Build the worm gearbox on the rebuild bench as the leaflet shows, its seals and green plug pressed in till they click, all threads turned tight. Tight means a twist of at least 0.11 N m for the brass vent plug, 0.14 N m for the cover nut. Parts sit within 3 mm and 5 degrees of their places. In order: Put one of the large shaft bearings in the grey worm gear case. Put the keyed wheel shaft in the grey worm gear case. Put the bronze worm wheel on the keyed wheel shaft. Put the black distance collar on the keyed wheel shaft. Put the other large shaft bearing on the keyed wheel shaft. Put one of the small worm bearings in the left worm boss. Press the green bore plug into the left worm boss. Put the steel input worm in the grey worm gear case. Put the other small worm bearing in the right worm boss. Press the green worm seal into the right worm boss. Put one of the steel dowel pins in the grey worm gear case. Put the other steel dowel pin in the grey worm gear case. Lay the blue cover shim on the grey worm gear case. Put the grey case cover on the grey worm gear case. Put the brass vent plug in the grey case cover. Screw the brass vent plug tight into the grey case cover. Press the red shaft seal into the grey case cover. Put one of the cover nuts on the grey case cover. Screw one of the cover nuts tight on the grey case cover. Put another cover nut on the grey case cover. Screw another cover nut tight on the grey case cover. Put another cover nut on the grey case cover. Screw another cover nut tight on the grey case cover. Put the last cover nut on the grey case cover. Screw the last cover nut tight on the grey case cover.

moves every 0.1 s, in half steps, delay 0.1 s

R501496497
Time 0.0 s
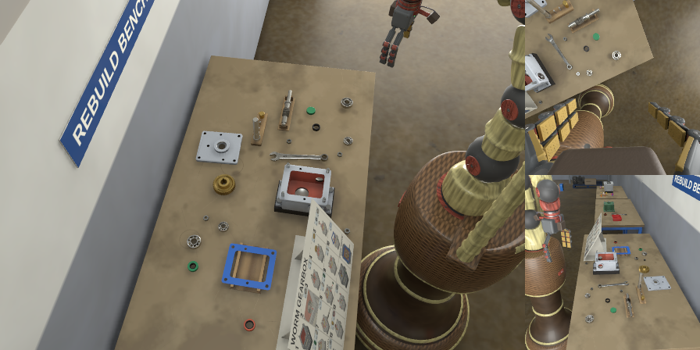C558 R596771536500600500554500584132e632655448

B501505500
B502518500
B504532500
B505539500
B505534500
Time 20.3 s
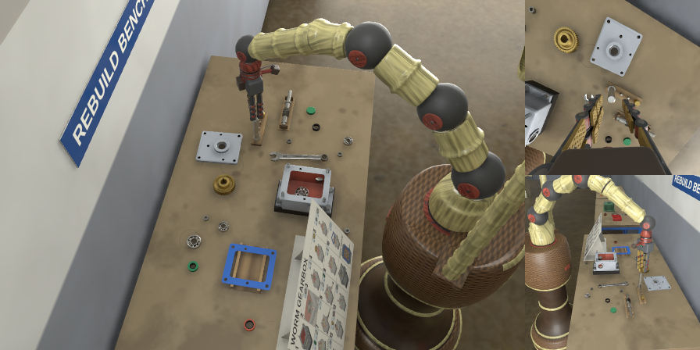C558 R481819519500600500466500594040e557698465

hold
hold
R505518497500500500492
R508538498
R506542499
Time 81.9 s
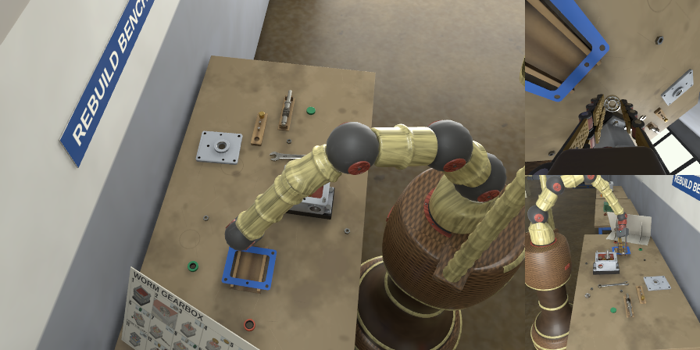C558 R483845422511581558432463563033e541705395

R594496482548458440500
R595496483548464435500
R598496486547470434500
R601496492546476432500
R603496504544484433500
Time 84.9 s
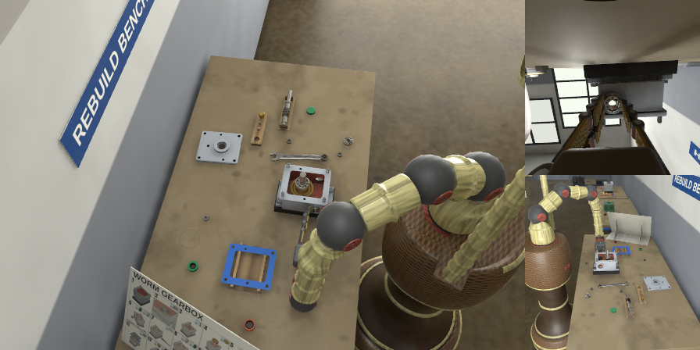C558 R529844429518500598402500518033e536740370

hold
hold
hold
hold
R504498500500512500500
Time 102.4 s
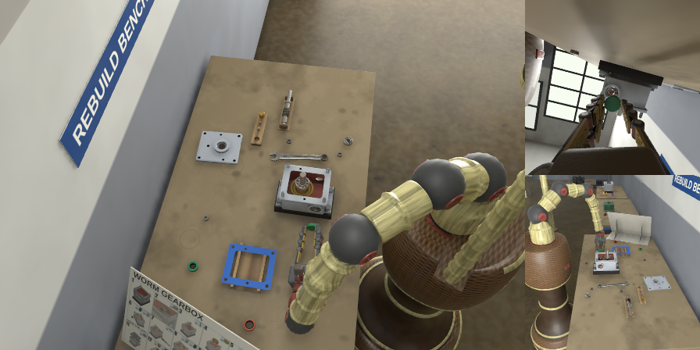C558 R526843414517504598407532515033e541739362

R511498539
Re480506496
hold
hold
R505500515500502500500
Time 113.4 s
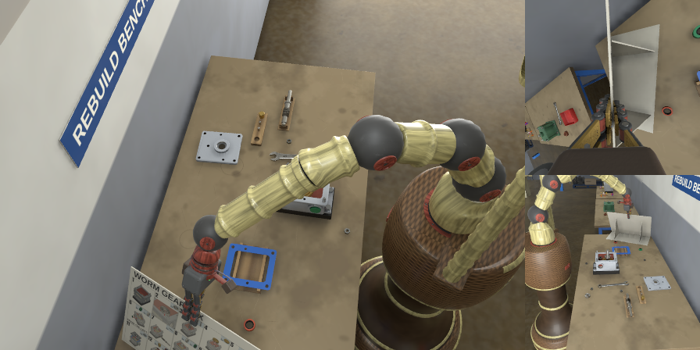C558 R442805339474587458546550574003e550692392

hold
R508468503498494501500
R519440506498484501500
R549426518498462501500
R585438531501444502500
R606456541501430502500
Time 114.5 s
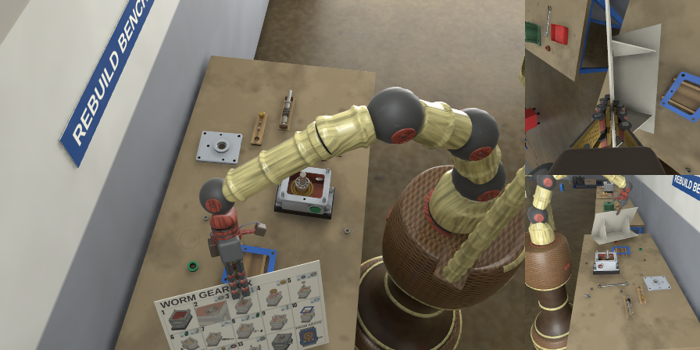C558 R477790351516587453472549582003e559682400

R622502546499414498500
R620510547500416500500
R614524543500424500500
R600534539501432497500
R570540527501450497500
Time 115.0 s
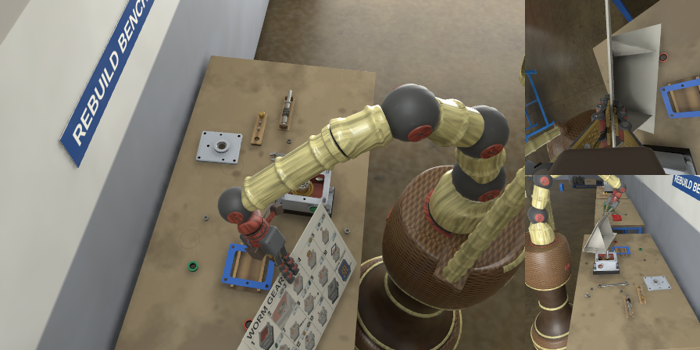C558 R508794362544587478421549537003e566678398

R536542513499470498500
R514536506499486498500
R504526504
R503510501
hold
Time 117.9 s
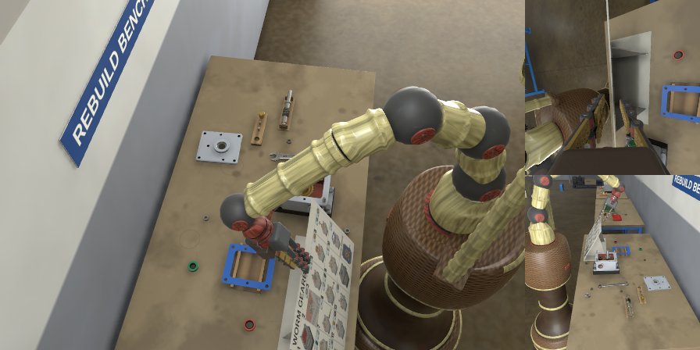C558 R509791368548587491415549518030e566678397

R475442584518532518500
R492466612519536520500
R503490626522540520500
R511506629521544523500
R518520625519546524500
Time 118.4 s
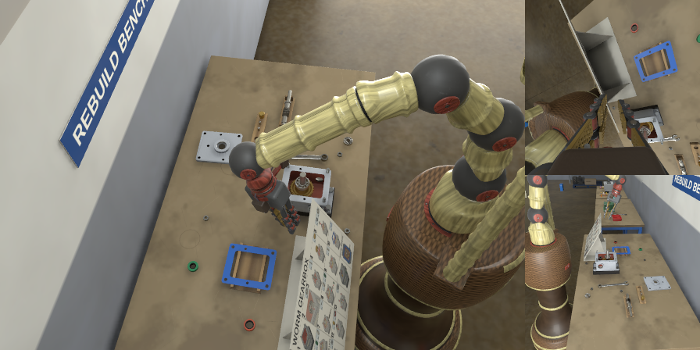C558 R505781395530595494420529553022e578669407

R524528622518548527500
R526532622516550528500
R528534622514552529500
R528538622510554529500
R529540620506556530500
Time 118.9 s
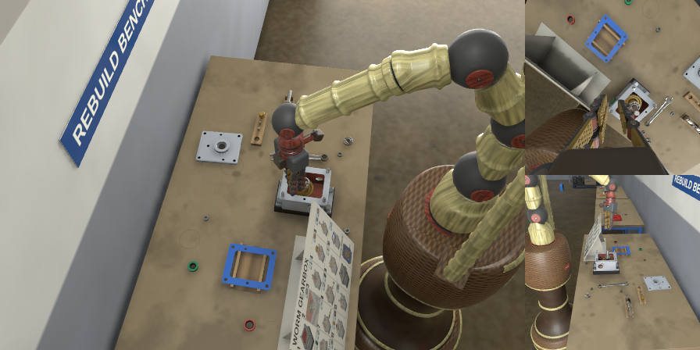C558 R511790429503600498451503587022e595663417

R531542619505558531500
R533544618501558533500
R532546616497556535500
R533546613495556534500
R531544610492554533500e506518535
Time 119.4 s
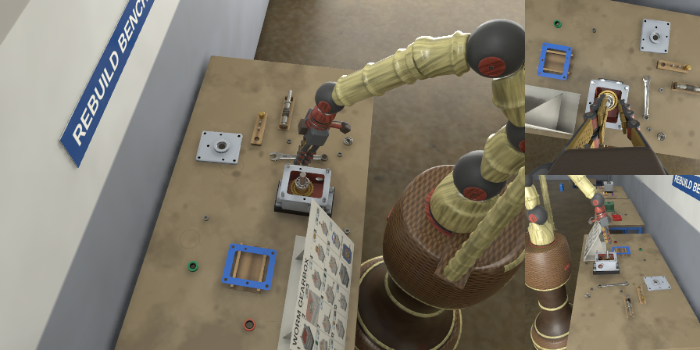C558 R519802460474596503503498600022e607663423

R532542607489550532500
R531540605487548531500
R530540604485546532500
R531542605483546533500
R529546611480546535500
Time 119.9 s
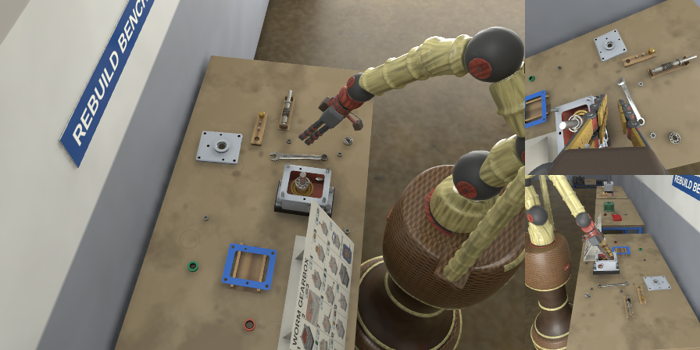C558 R527814489449586508544518588022e611675431

R527548616473546536500
R527548621472544537500
R526548622472542537500
R526550617470538538500
R524548613469534536500
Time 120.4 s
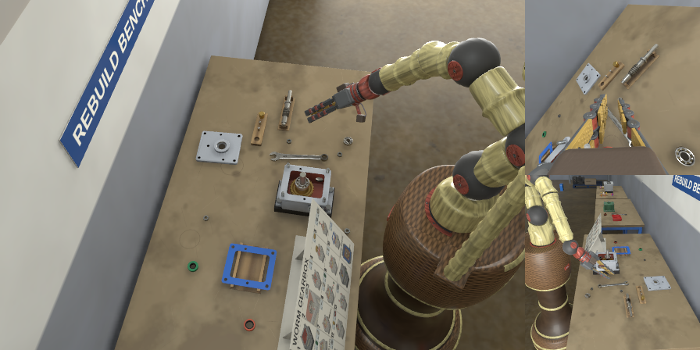C558 R534827520427568512561556555022e612698448

R518546607470530533500
R514544598472526530500
R508542590473522527500
R504542588475520526500
R498542584476518523500
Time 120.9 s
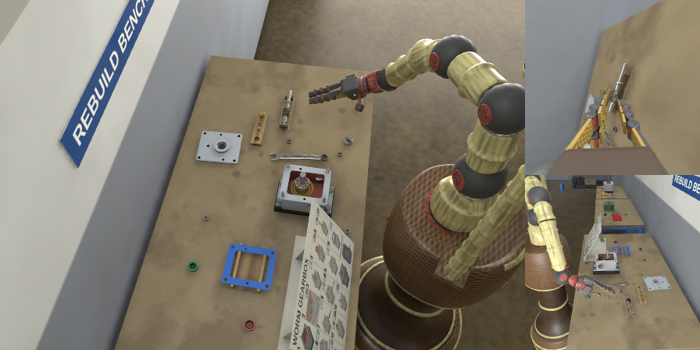C558 R537840548414549514550584521022e613720474

R487544581476516523500
R476544577478514522500
R463540559480512519500
R452530538484510513500
R461516515492506506500
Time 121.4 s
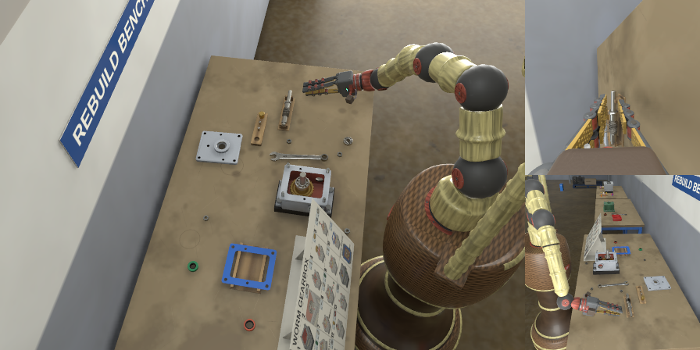C558 R531851569407534516534594497022e611743493

R482504500499504503500
hold
hold
hold
hold
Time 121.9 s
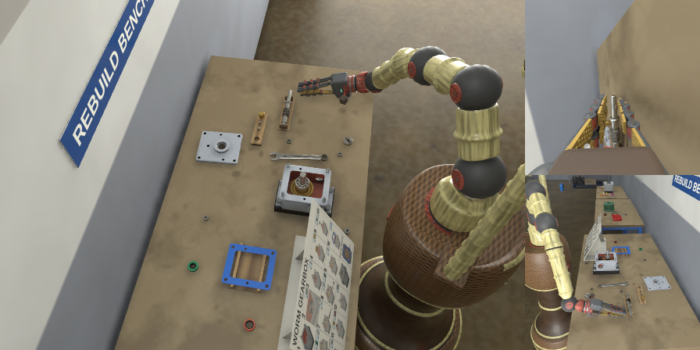C558 R528853570407533517532594494022e609747494

R498498496
R496498496
hold
hold
R500496496
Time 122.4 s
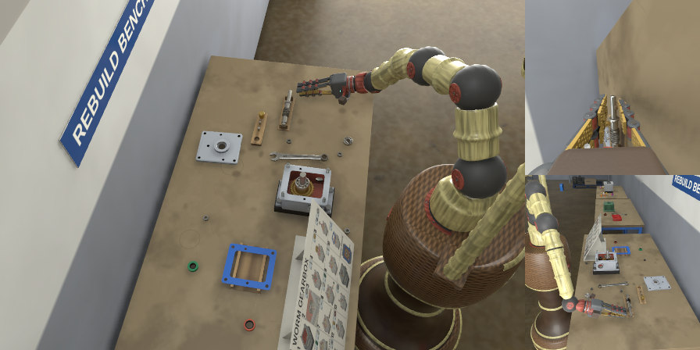C558 R527853570407533517532594494022e608748494

hold
R498496496
R483502497
R464512500
R462514499
R470508502
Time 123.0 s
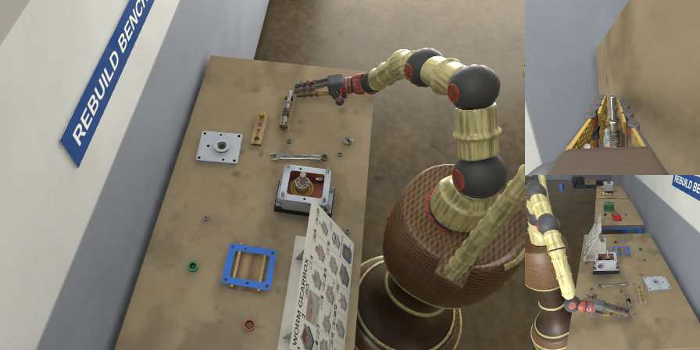C558 R523855569407533517532594494022e606750495

R476502501
R479502499
R488500499
hold
hold
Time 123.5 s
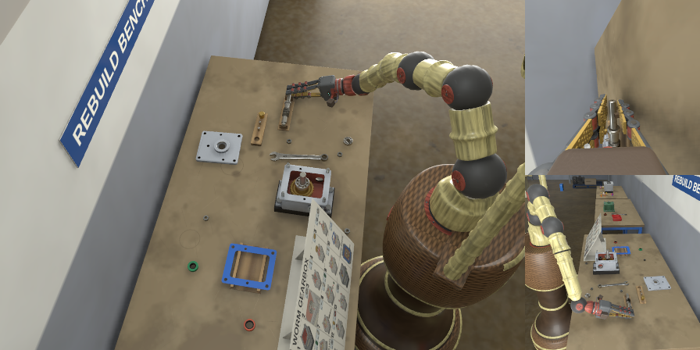C558 R517857571407533517532594494022e602753495

R500496496500500500478
hold
hold
hold
hold
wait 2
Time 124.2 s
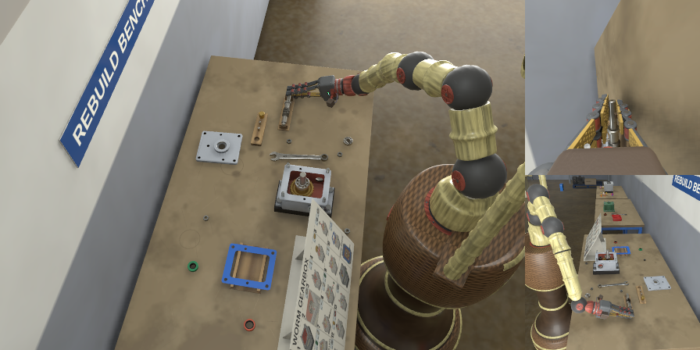C558 R517858570407533517532594494015e602753495

hold
hold
hold
hold
hold
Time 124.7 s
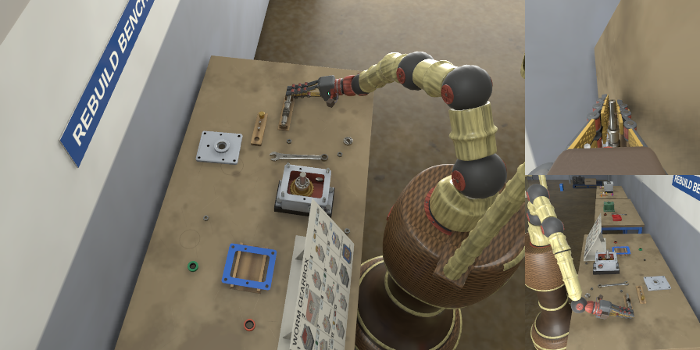C558 R517858570407533517532594494014e602753495

hold
hold
R504494498
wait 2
R504474498
R504454496
R512436487499500503500
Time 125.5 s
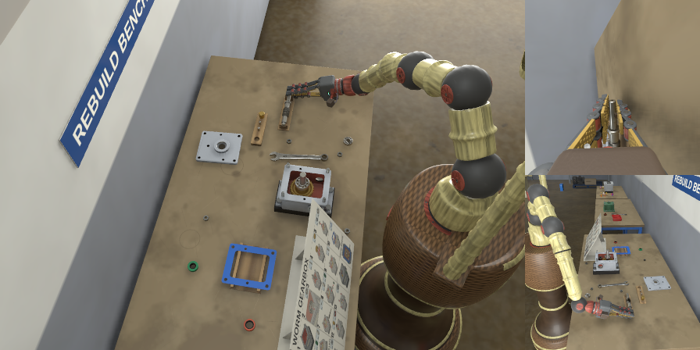C558 R517857570407533517533594494014e602751495

R518438473498498505500
R534446452500498509500
R550460430501500511500
R563474412500500513500
R568486403500498513500
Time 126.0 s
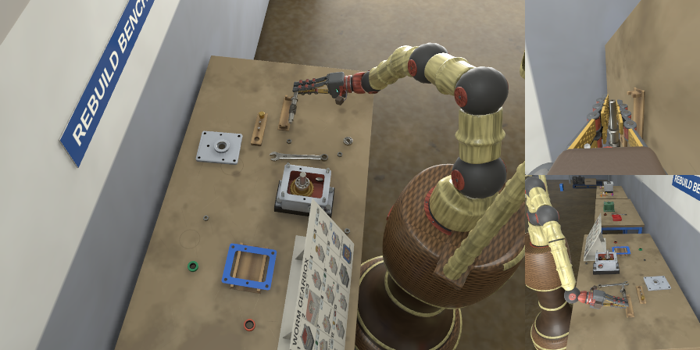C558 R524843561406529518528596496014e607738488

R568496400
R566500400498498505500
R560500396
R553502397
R540500401
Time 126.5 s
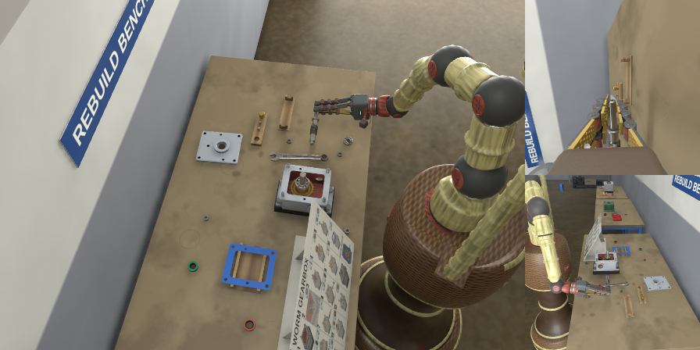C558 R542842534404523518523597497014e617731477

R525498411
R509498428
R500498446
R498498470
hold
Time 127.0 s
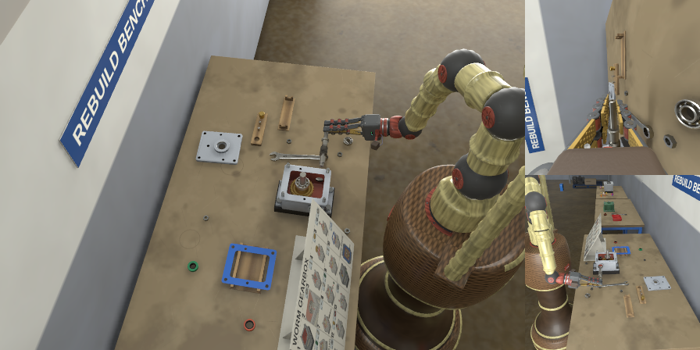C558 R547843513404523518523597497014e619727470

hold
hold
R496496475496500502500
R492496453495500503500
R489496443
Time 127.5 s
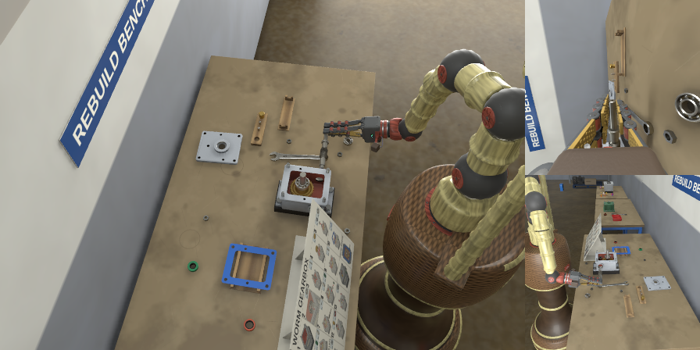C558 R547843511404523517522597496014e619727469

R490494445
R493496445498500501500
R493496445
R491496446
R493496450
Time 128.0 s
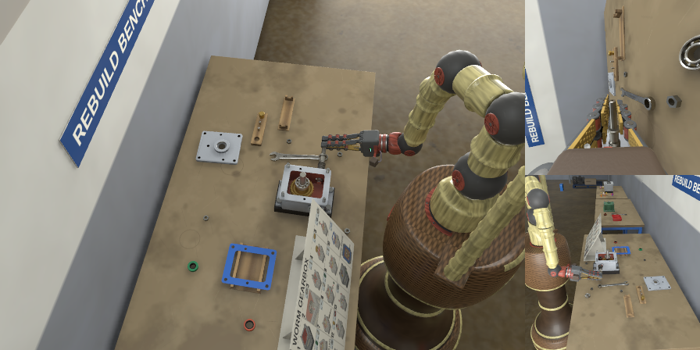C558 R544843496404523518522597495014e615724466

R498496470
R500494487
hold
hold
R503496501496500502500
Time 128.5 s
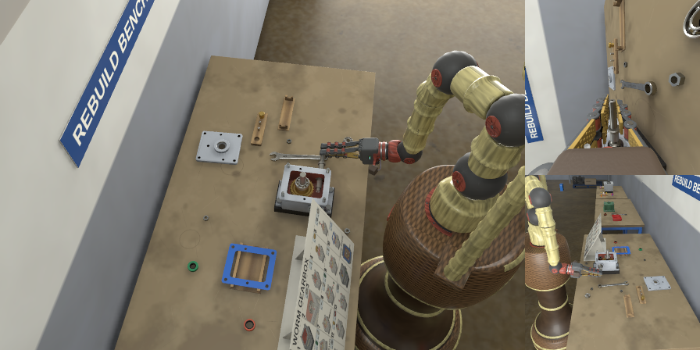C558 R543843489404523517522597495014e613723465

Re474494573
Re497502508
hold
R500496487
R495496469
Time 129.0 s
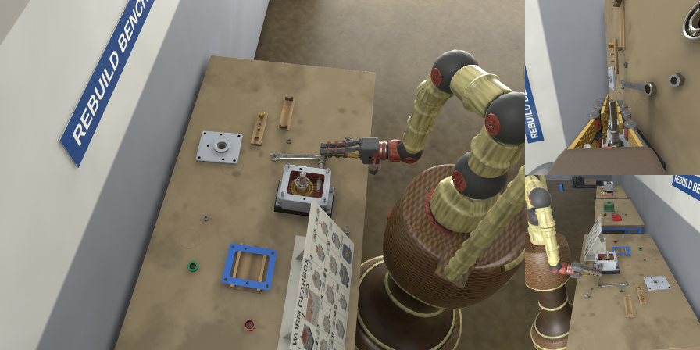C558 R543843490404522517522597495014e613723466

R493496454
R493498450
R495498455
R496496466
R499496476
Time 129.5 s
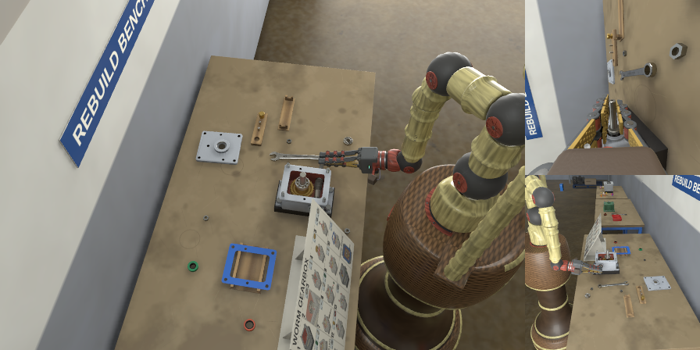C558 R541843479404523518522597495014e609723464

R499496480
R500496487
R500496491
hold
hold
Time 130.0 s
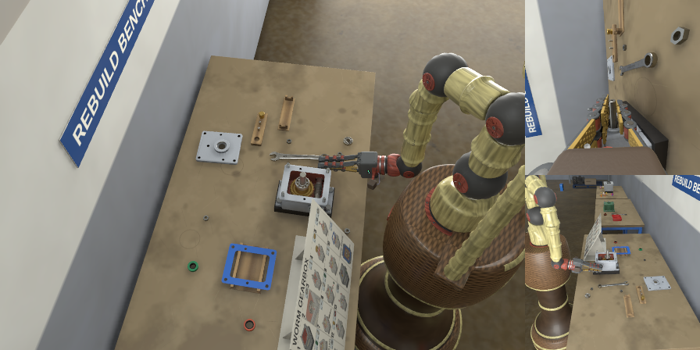C558 R540843476404523517522597495014e607723463

hold
R502494495
R502494490
R500494487
R499494485
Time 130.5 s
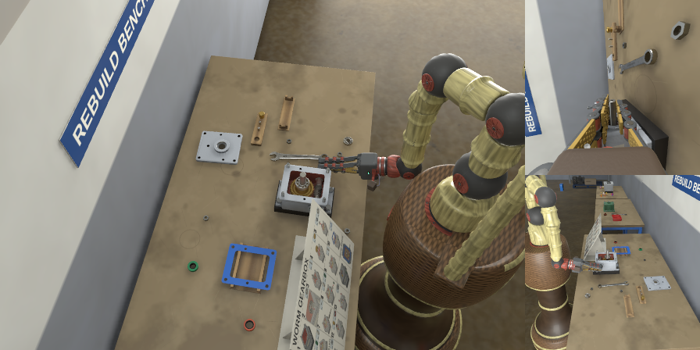C558 R540843474404523517522597495014e607723462

hold
hold
R502494490
R502496495499498503510
R503496496
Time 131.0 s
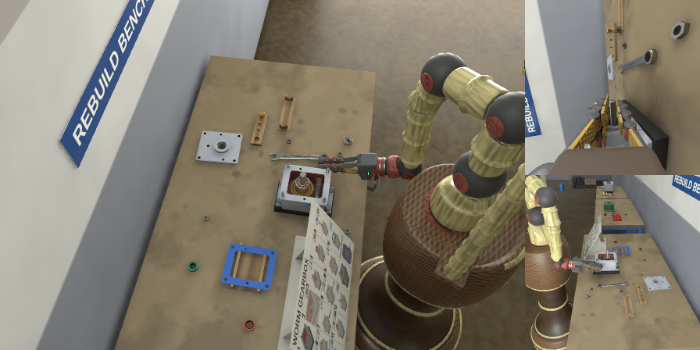C558 R540843474404523518522597495014e606723462

R502496495498498501500
R502496495
hold
hold
hold
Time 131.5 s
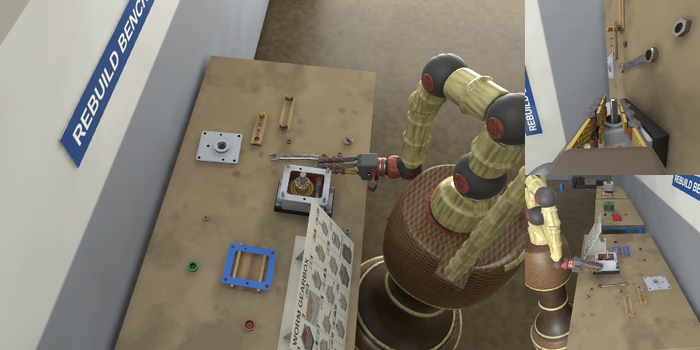C558 R540843473404522517522597495024e606723463

hold
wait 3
R502498499
R503498501
hold
R502498499
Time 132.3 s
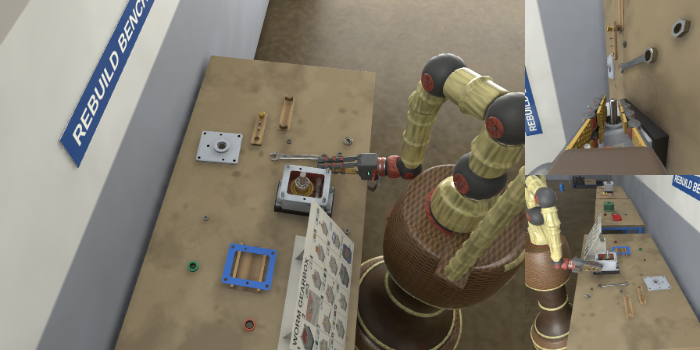C558 R540843474404522517522597495024e606723463

hold
hold
R524492495
R546486493504500498530
R545476500515496490500
R530466511529490478500
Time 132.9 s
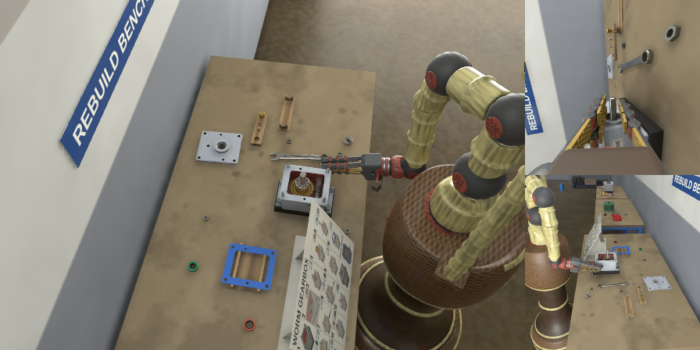C558 R545843473404523517522597495024e611722464

R527454522547482465500
R531446529562474455500
R533446535570464447500
R536450540572456443500
R535460547569448445500
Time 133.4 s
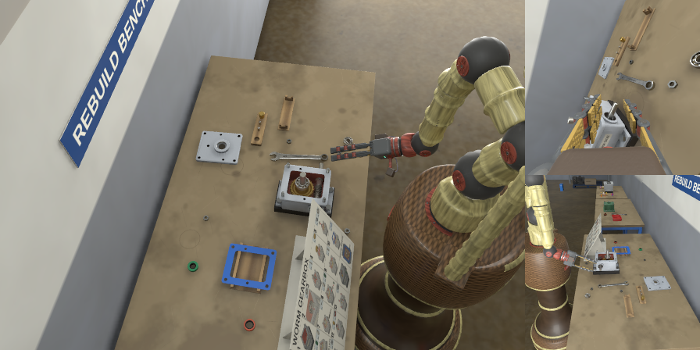C558 R553831479413547515548576544050e620696448

R533470553564442445500
R529486557560436445500
R526502561555432445500
R519518560549426446500
R513530556544422449500
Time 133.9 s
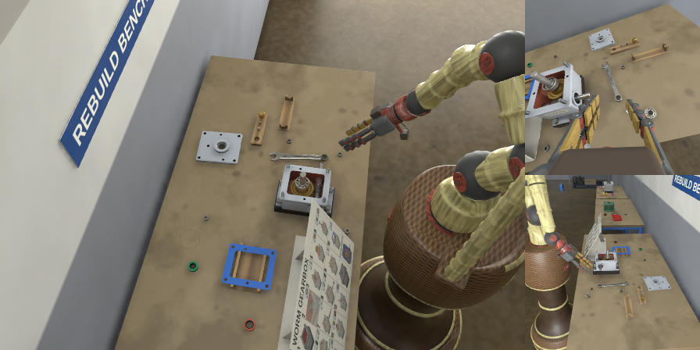C558 R562827493439579509529511595054e621682437

R510538551536422452500
R508538547528424454500
R506538544521428458500
R505538540515432463500
R507540537510434466500
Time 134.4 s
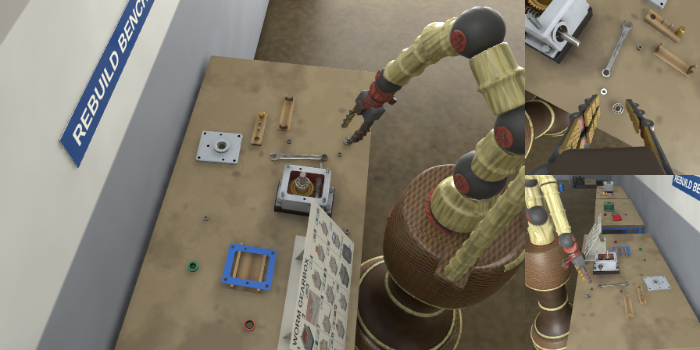C558 R565837507473596503456485589054e608681455

R506542535506436468500
R505546531503438471500
R504534521503456479500
R502512508
hold
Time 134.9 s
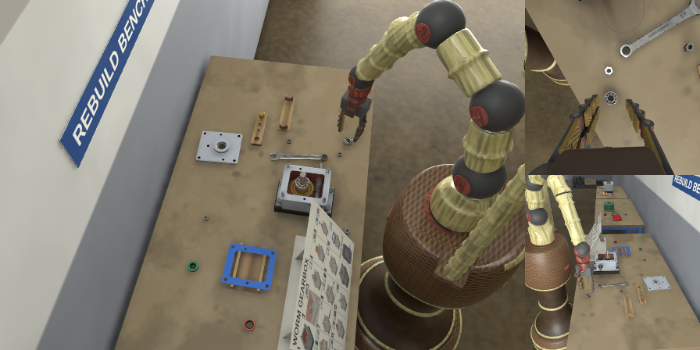C558 R566849516499600499414500552054e595689470

hold
hold
hold
R497500499
R496498497
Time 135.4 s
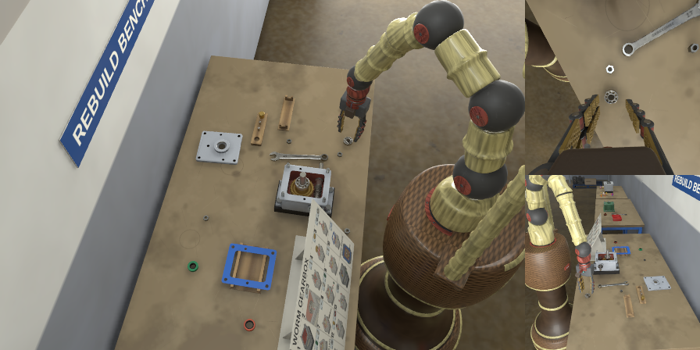C558 R566849516500600500414500551054e595689470

R498498496
hold
hold
R504516494500500500492
R504536491
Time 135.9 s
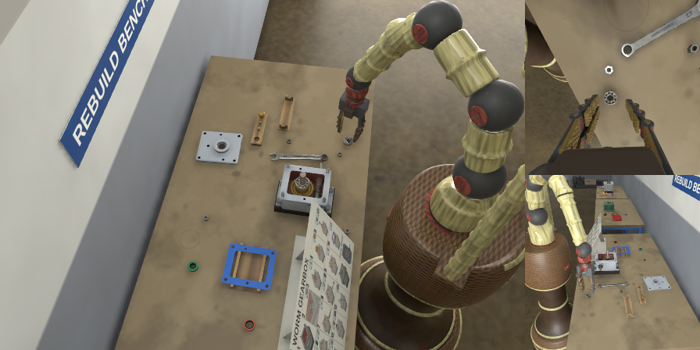C558 R565849516500600500414500551054e594689470

R504538491
R503528496
R501522497
R501520497
R501512497
